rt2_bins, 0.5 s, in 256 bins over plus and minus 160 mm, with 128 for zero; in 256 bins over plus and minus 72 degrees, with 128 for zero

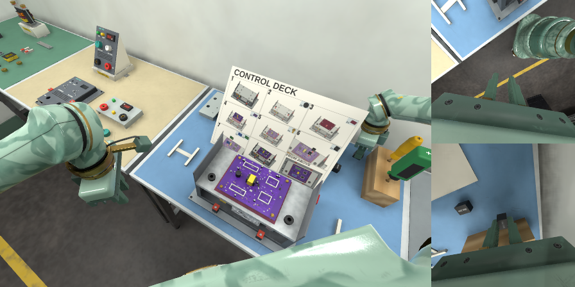R 372 -614 53, -17 -14 -97, 61 -80 1, 19. L 333 143 222, -2 1 -100, -100 1 2, 22. Base. Camera 113 -18 646, 58 -14 -80, -24 -97 0

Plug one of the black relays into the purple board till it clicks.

0 112 142 213 128 128 130 255 128 128 128 128 128 128 205 128 128 128
